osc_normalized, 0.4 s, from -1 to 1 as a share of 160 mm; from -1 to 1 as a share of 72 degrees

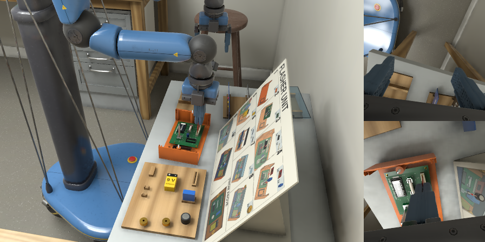R 448 -224 60, 0 1 -100, 100 -8 0, 0. L 443 118 119, 0 0 -100, 99 13 0, 94. Base. Camera 542 -1037 695, -14 77 -62, 98 18 0

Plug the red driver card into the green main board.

[-0.007, 0.001, -0.018, -0.007, -0.001, 0.000, 1.00, 0.000, 0.000, 0.000, 0.000, 0.000, 0.000, -1.00, 0.000, 0.000, 0.000]
